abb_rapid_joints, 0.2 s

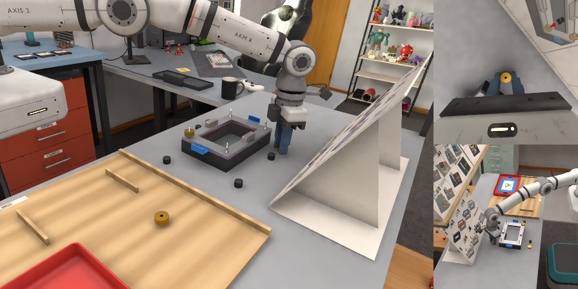R joints -34 79 30 0 72 -10, 694 426 15, 0 0 -100, 69 -72 0, 22. Torso joints 569. Base. Camera 881 -238 369, -44 77 -47, 85 52 6
MoveAbsJ [-33.8,78.8,29.5,0.2,71.5,-10.0], vmax, fine, tool0;
g_MoveTo 22.1;
Set_torso [568.9];
Set_base [0.0,0.0,0.0];

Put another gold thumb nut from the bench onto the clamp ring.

MoveAbsJ [-33.8,78.0,29.8,0.3,72.1,-20.0], vmax, fine, tool0;
g_MoveTo 13.4;
Set_base [0.1,0.0,0.0];
